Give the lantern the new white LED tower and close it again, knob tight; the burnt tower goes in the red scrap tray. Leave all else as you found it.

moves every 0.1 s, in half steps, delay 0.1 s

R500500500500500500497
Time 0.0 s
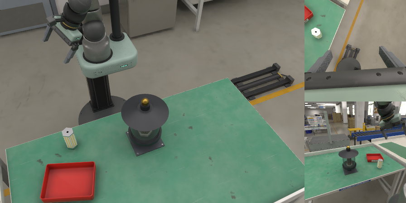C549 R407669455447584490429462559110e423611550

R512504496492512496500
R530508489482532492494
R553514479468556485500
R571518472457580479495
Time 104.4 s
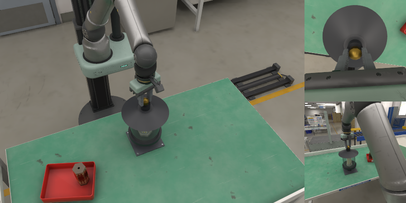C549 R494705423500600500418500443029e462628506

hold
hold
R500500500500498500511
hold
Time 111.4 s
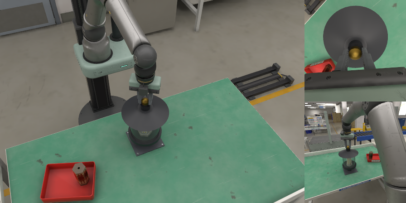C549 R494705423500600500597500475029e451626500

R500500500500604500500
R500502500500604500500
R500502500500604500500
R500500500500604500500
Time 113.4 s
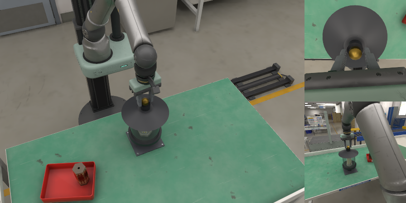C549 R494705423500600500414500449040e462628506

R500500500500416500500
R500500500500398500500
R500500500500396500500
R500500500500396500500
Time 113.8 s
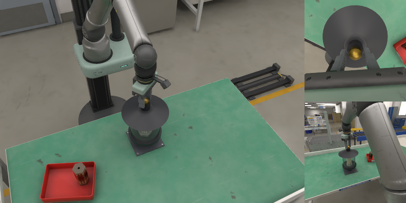C549 R494705423500600500460500408040e460627505

R500500500500396500500
R500500500500396500500
R500500500500398500500
R500500500500398500500
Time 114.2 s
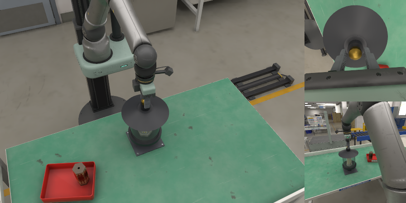C549 R494705423500600500547500412040e455626503

R500500500500396500500
R500500500500396500500
R500500500500396500500
R500500500500396500500
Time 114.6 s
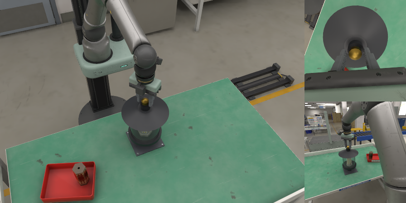C549 R494705423500600500593500462040e452626501

R500500500500396500500
R500500500500396502500
R500500500500396502500
R500500500500396500500
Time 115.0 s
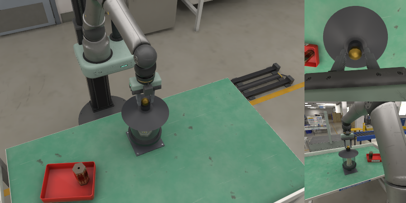C549 R494705423500600500587500550040e448626499

R500500500500398500500
R500500500500398500500
R500502500500396500500
R500500500500396500500
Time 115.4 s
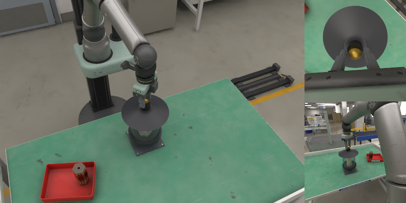C549 R494705423500600500525500597040e444627497

R500500500500396500500
R500500500500396500500
R500500500500398500500
R500500500500396502500
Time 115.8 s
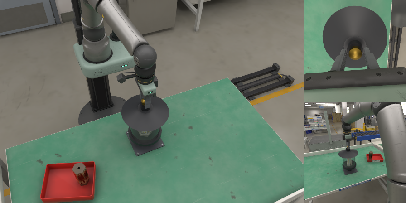C549 R494705423500600500448500585040e441628494

R500500500500396500500
R500500500500396500500e476508483
R500500500500396500500
R500500500500398500500
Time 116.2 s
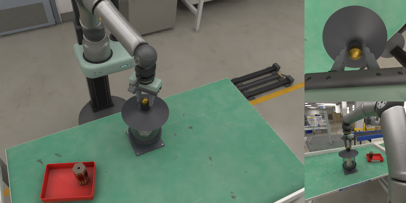C549 R494705423500600500405500531040e437629491

R500500500500398500500
R500500500500396500500
R500500500500404500500
R500500500500442500500
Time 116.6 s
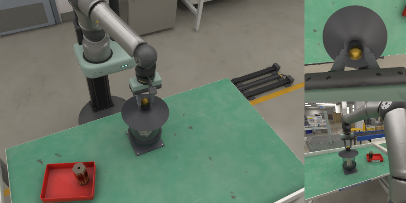C549 R494705423500600500415500447040e432631487

R500500500500480500500
hold
R500500500500500500460
hold
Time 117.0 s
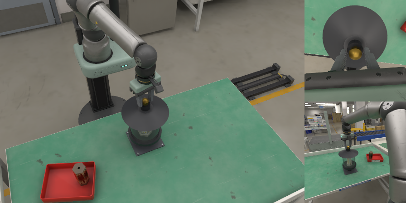C549 R494705423500600500420500439031e432632487

hold
hold
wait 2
R500500500500544500500
R500500500500588500500
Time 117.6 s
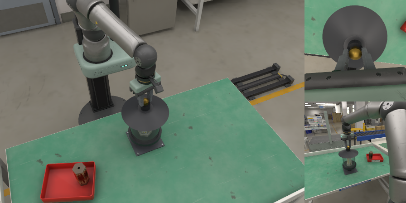C549 R494705423500600500418500443029e432632487

R500500500500600500500
R500500500500600500500
R500500500500602500500
R500500500500602500500
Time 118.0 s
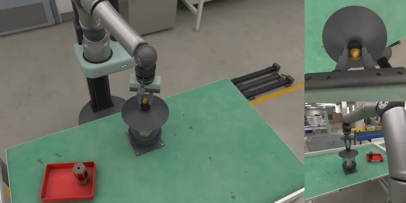C549 R494705423500600500401500517029e436630490

R500500500500600500500
R500500500500600500500
R500500500500602500500
R502500500500602500500
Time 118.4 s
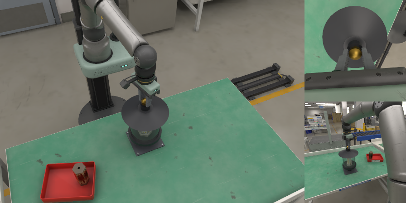C549 R494705423500600501442499581029e440628493

R502500500500600500500
R500500500498600500500
R500500500500602500500
R500500500500602500500
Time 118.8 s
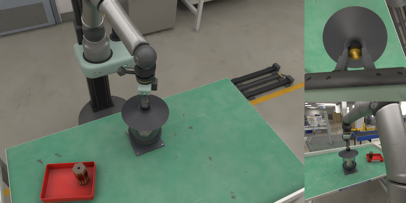C549 R494705423500600500516500599029e443627496

R502500500500600500500
R502500500500600500500
R500500500500602500500
R500500500500602500500
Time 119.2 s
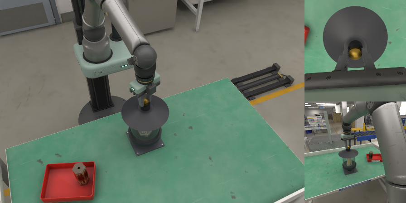C549 R494705423500600500581500559029e447627498

R500500500500600500500
R500500500500600500500
R500500500500602500500
R500500500500602500500
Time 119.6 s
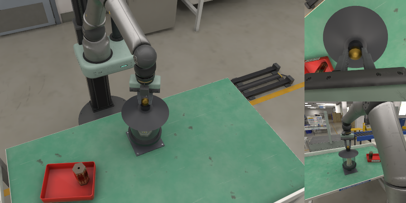C549 R494705423500600500599500485029e451626500

R500502500500600500500
R500502500500600500500
R500502500500602500500
R500502500500602500500
